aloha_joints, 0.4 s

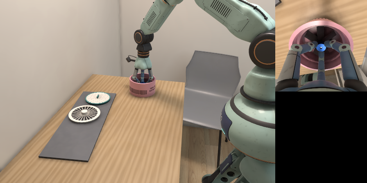R joints 33 51 87 5 38 102, 464 -314 56, 0 0 -100, -76 -65 0, 21, tips 0 -19 146, 17 8 146, -15 10 146. Torso joints 308. Base. Camera 283 810 598, 16 -87 -46, -98 -19 1
[0.577, 0.888, 1.519, 0.084, 0.655, 1.787, 0.15, 0.000, -0.019, 0.146, 0.017, 0.008, 0.146, -0.015, 0.010, 0.146, 0.308, 0.000, 0.000, 0.000]

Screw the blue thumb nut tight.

[0.577, 0.888, 1.518, 0.084, 0.656, 1.789, 0.22, 0.000, -0.024, 0.146, 0.021, 0.010, 0.146, -0.020, 0.013, 0.146, 0.308, 0.000, 0.000, 0.000]
